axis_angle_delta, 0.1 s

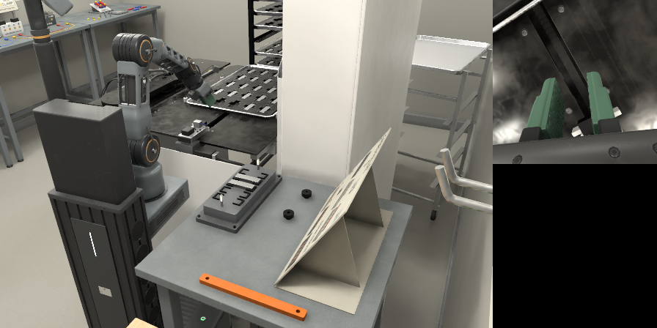R 513 -38 1014, 47 -24 -85, -44 -90 0, 27. Base. Camera -981 -821 1660, 80 34 -49, 37 -93 -3

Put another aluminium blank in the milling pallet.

position: 3.0 4.7 -0.2; rotation: 0.02 -0.03 1.00 6.0
base: 0.0 0.0 0.0
